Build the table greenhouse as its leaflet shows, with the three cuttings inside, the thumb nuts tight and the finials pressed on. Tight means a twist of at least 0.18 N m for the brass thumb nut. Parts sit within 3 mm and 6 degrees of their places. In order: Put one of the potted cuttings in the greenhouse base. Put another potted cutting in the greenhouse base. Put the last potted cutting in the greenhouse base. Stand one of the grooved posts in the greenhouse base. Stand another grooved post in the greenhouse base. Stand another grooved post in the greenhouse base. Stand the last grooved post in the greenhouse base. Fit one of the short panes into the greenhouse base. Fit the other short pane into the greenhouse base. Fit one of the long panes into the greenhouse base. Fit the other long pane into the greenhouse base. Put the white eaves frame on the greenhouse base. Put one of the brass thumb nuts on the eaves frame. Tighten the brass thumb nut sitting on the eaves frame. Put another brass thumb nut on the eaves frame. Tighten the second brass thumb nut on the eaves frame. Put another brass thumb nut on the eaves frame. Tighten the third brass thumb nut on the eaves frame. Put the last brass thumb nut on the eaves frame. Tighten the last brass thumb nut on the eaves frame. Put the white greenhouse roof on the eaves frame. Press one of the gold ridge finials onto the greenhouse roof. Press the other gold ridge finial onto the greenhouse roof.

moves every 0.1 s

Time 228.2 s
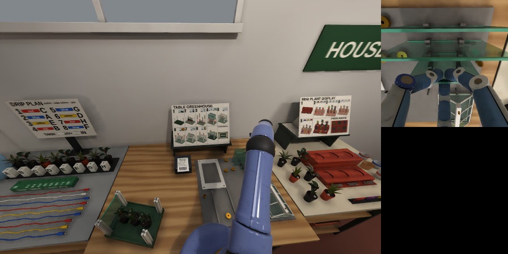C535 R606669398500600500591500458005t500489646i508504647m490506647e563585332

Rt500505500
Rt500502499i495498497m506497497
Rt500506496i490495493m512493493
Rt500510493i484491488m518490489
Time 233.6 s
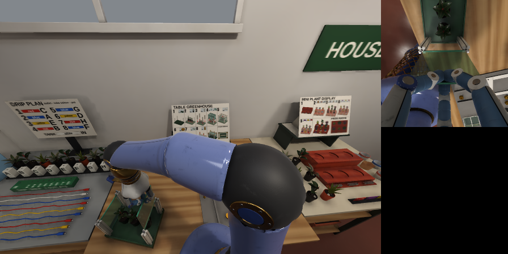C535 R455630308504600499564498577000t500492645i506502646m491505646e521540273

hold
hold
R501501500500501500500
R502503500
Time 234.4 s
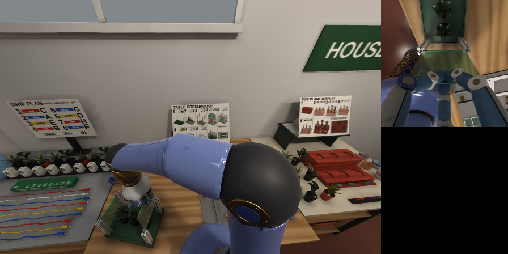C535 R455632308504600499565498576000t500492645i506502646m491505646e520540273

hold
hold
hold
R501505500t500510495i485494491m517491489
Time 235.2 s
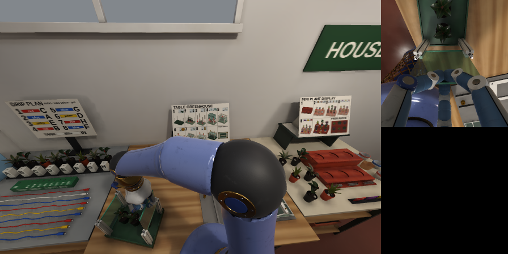C535 R455640308504600499565498576000t500492645i506502646m491505647e518541276

R500519500m513493492
R500511500
Ri489496494
hold
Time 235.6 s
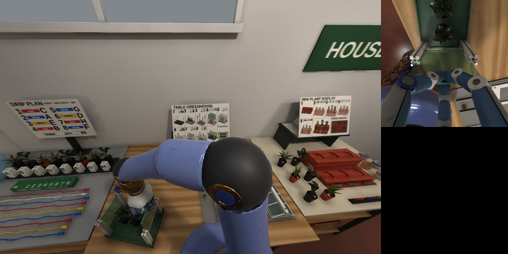C535 R455646308504600499565498576000t500492645i506502646m491505647e516541278

hold
R500511500t500507497
R500523500
R500530500i489497494
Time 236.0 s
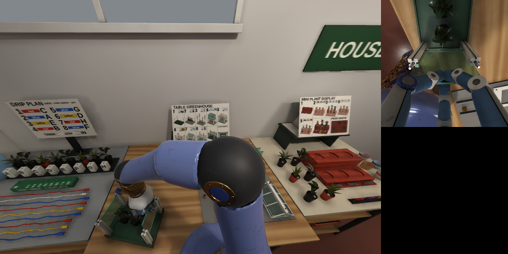C535 R455650308504600499565498576000t500492646i506502646m491505647e514542280

R501531500
R501526499
R500520499
R500515500
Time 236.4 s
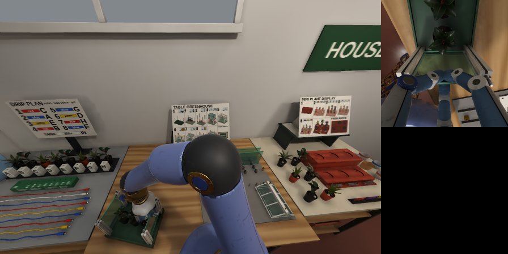C535 R456662307504600499565498576000t500492646i506502646m491505647e508545285

R500511500
R500505500
R500501500
hold
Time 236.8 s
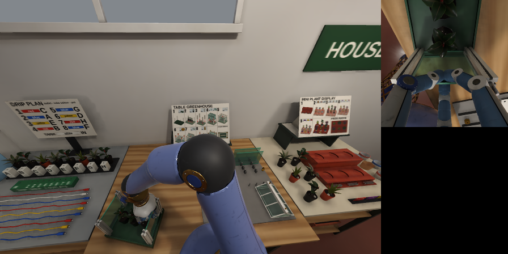C535 R455666308504600500565498576000t500492646i506502646m491505647e507546286

hold
Rt500503498i495498497m507497496
R500499500t500501500i499500500m501500500
Rt500499500i501500500m499500500
R500497500t500498500i501501500m499500500
R501486501t500498499i502501499m499501499
R505475503500501500500t500497499i502502499m498501499
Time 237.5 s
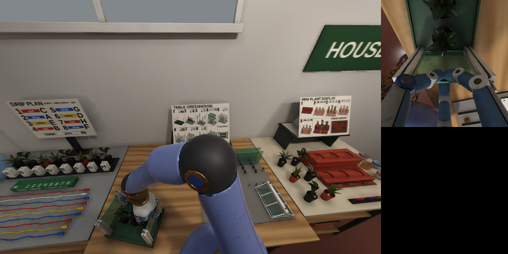C535 R456663308504600500565498576005t500490646i508503646m489506647e509545284

R518471512500505500500t500491500i509506500m493504499
R530473521500509500500t500492501m494503500
R539484528500511500500
R543494532500512500500
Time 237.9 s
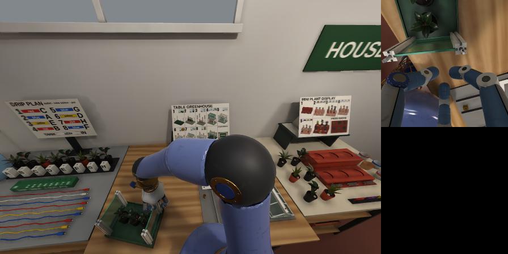C535 R464653314503600500572498570019t500482646i515508646m484509646e518541279

R545499533500513499500
R546500534501514499500t500499500
R546500533501514500500i500501500
R545500533501513500500
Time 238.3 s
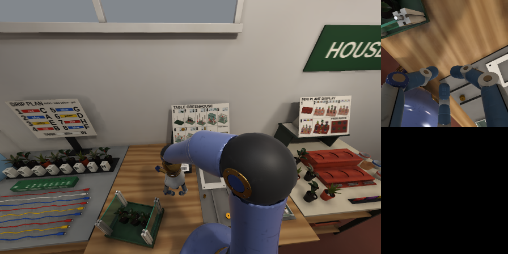C535 R486653330502600499585499552022t500481646i517509646m483509646e524540279

R545500533501513499500
R545500533501513499500
R545500533501513500500
R545500533501513500500
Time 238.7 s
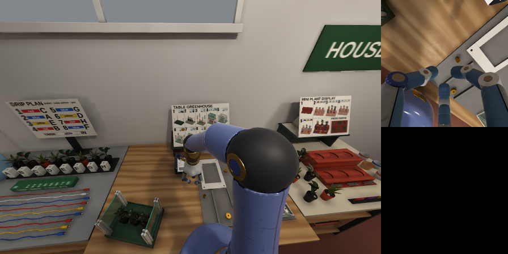C535 R506652344502600499594499534023t500480646i517510646m483509646e527541284

R545500533501513499500
R545500534501513499500
R545500533501513500500
R545500533501514500500
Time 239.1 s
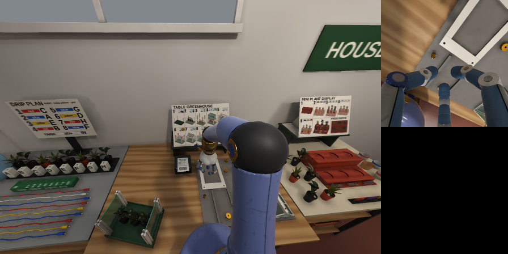C535 R525653359501600499599499515023t500480646i517510646m483509646e530544292

R545500533501513500500
R544500533501513500500
R544500533501513500500
R545500533501513499500
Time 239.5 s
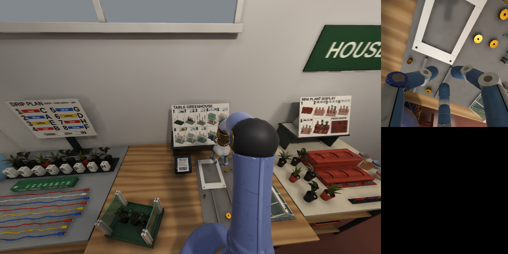C535 R544652373500600499600500495023t500480646i517510646m483509646e535549304

R545500532500513500500
R545500532500513500500
R545500533501513500500e520523527
R544500533501513500500e522526526
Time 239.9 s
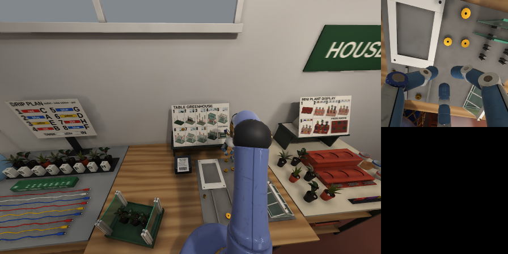C535 R564652388500600499597500476023t500480646i517510646m483509646e542558316

R542500531501513500500
R538501528501512500500
R529501522501509499500
R520500515501506499500
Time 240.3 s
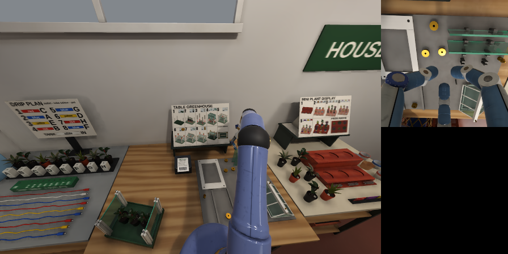C535 R580653399499600499591500459023t500480646i517510646m483509646e550571327

R510500508501503500500
R504500503
hold
hold
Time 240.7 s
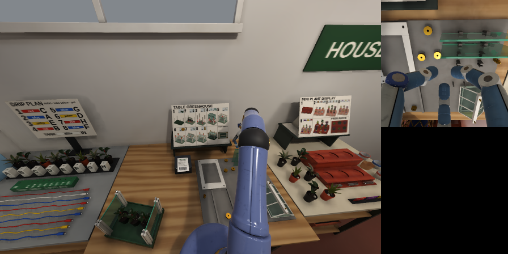C535 R583653402499600499590500457023t500480646i517510646m483509646e552574328

hold
hold
B501496500
B502485500
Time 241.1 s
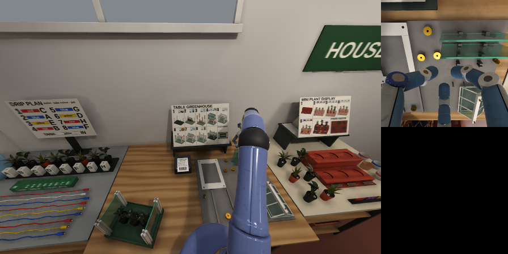C535 R583652402500600500590500457023t500480646i517510646m483509646e552574328

B503472500
B505462500
B506458500
B505462501
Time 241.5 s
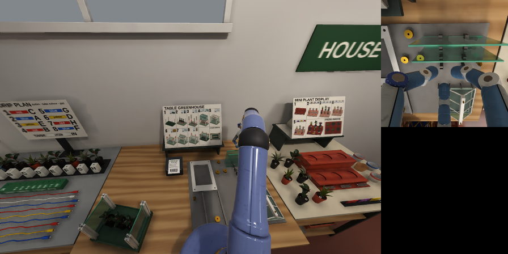C535 R583653402499600500590500457023t500480646i517510646m483509646e552574328

B504472501
B502486500
hold
R498499499
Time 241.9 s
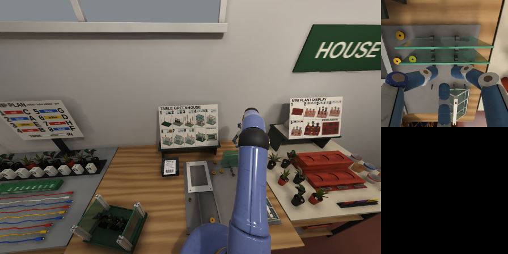C535 R583652402499600500590500457023t500480646i517510646m483509646e553574328

hold
hold
hold
hold
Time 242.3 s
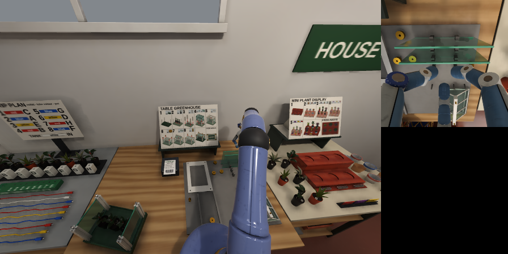C535 R583653402499600500590500457023t500480646i517510646m483509646e552574328

R499511498500499500500
R498522497
R498528498500499499500
R499529499
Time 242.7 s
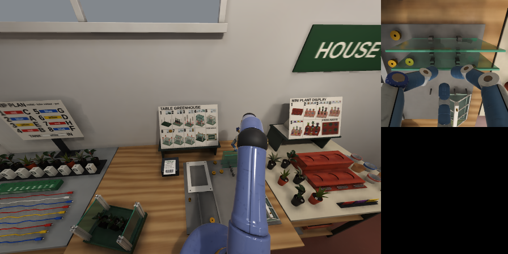C535 R582662401500600499591500458023t500480646i517510646m483509646e552575329

R500526499
R500519499
R500511499
hold
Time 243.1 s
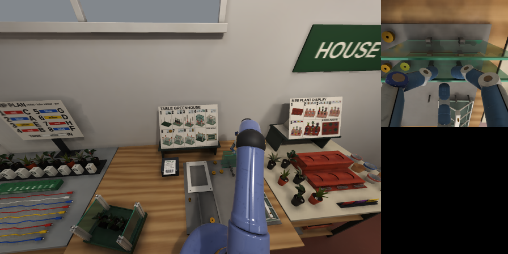C535 R582669400500600499591499458023t500480646i517510646m483509646e552577331

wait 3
Rt500502500i498499500m502499500
Rt500504500i496497500m504498500
Rt500504500m504498500
Rt500504500i496497500m504498500
